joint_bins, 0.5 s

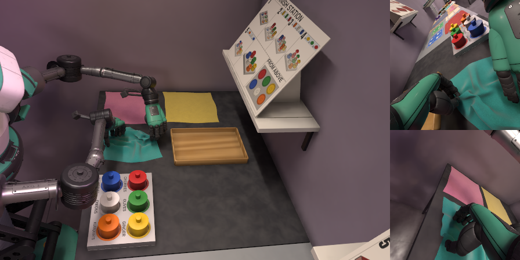R joints 95 -7 -94 85 -110 51 -160, 389 276 801, -1 0 -100, 23 97 0, 51, tips 15 14 124, 21 80 125, 4 81 125, -13 81 122, -28 83 109. L joints 79 63 -66 87 110 -69 -59, 556 275 814, 1 1 -100, -26 96 0, 0, tips 16 -45 122, 21 -58 126, 4 -55 124, -12 -51 122, -28 -53 109. Torso joints 157. Base. Camera 538 -733 1694, 15 76 -64, 99 -11 10

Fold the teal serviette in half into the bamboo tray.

125 127 125 125 126 125 127 137 128 128 128 128 128 128 128 128 128 128 128 128 128 128 128 128 128 128 127 128 128 128 1 128 128 128 128 128 128 128 128 128 128 128 128 128 128 128 128 128 128 128
